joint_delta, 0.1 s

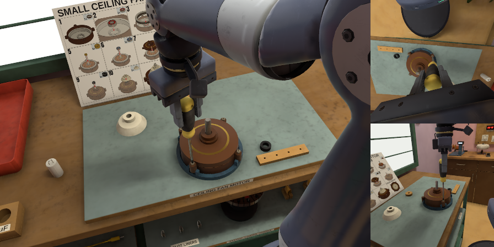R joints 1 8 97 0 75 -4, 399 -10 237, 0 -1 -100, -5 100 -1, 33. Torso joints 436. Base. Camera 22 190 674, 61 -31 -73, -53 -84 -8

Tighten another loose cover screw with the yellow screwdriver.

R501500501506497798491
